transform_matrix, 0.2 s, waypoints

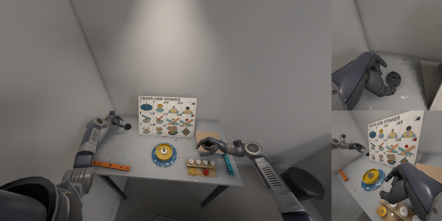R 462 -122 142, -34 74 -59, 91 42 0, 16, tips 15 25 124, 16 69 125, 7 43 74, -10 40 66, -22 39 60. L 647 444 71, 33 -48 -81, -82 -57 1, 39, tips 15 -9 124, 15 -84 125, 6 -43 74, -10 -41 66, -21 -39 60. Base. Camera 118 14 710, 75 12 -65, 16 -99 0
right matrix: -0.249 0.908 -0.338 0.462 0.531 0.420 0.736 -0.122 0.810 0.003 -0.587 0.142; gripper: 0.016; thumb: 0.015 0.025 0.124; index: 0.016 0.069 0.125; middle: 0.007 0.043 0.074; ring: -0.010 0.040 0.066; little: -0.022 0.039 0.060
left matrix: 0.466 -0.823 0.326 0.647 -0.669 -0.569 -0.479 0.444 0.580 0.005 -0.815 0.071; gripper: 0.039; thumb: 0.015 -0.009 0.124; index: 0.015 -0.084 0.125; middle: 0.006 -0.043 0.074; ring: -0.010 -0.041 0.066; little: -0.021 -0.039 0.060
base: 0.000 0.000 0.000

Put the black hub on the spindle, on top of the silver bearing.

right matrix: -0.249 0.907 -0.341 0.462 0.532 0.422 0.734 -0.121 0.809 0.002 -0.587 0.142; little: -0.021 0.039 0.059
left matrix: 0.470 -0.818 0.330 0.649 -0.672 -0.575 -0.467 0.446 0.572 -0.002 -0.820 0.069; middle: 0.007 -0.043 0.074; ring: -0.010 -0.040 0.065
